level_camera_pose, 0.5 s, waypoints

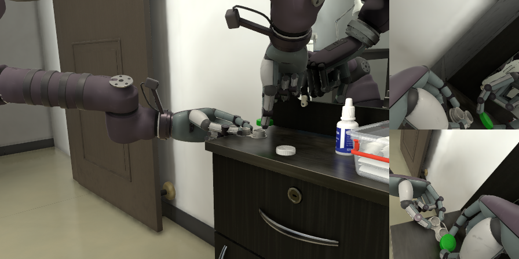R 127 126 646, -13 99 4, 19 -1 98, 12, tips 16 22 139, 16 61 140, 7 37 66, -9 36 58, -23 36 52. L 88 154 695, 79 12 -61, -61 0 -79, 10, tips 15 -23 140, 14 -60 141, 7 -35 77, -9 -33 68, -22 -33 61. Camera 789, -1 21 98, 100 4 0
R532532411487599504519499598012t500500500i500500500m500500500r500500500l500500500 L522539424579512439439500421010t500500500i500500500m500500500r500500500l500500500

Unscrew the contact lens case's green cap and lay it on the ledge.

R534532403488599506539499592000t500513497i501487495 L522539424579512439439500421007t500498500i500502499r500500499
